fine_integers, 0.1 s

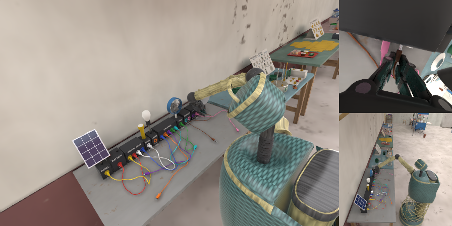R 808 -537 51, 0 -48 -88, 0 -88 48, 12. Base. Camera -154 532 976, 68 -51 -52, -66 -74 -14
80800,-53719,5138,26446,-28,-1,1165,0,0,0

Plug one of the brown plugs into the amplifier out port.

81411,-53633,5077,26451,-5,9,0,-9,0,-3
